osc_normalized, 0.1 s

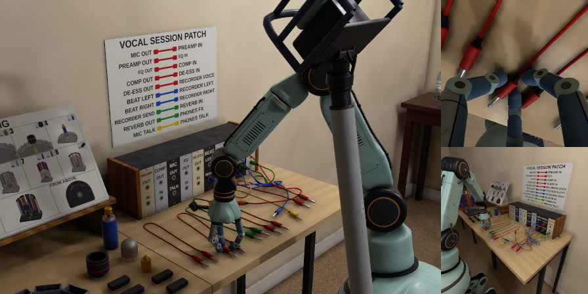R 308 232 15, -1 0 -100, 0 -100 0, 22, tips 0 -19 146, 16 9 147, -16 10 147. Base. Camera -597 1187 782, 65 -68 -33, -72 -69 0

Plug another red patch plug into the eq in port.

[-0.017, 0.005, 0.016, 0.005, -0.005, 0.028, 0.69, 0.000, 0.000, 0.000, 0.000, 0.000, 0.000, 0.000, 0.000, 0.000, 0.000, 0.000, 0.000]
